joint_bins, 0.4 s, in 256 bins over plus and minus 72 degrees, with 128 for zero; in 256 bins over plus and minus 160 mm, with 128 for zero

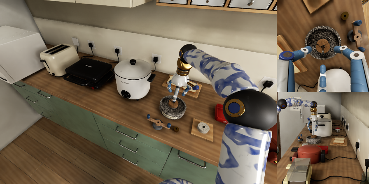R joints -8 38 32 65 -19 81 -87, 554 239 138, 0 0 -100, -56 83 0, 68, tips 0 -42 146, 36 21 146, -36 21 146. Torso joints 499. Base. Camera 13 191 629, 64 35 -69, 48 -88 0

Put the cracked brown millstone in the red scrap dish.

129 130 127 137 127 118 130 123 128 128 128 128 128 128 128 128 128 128 128 128 128
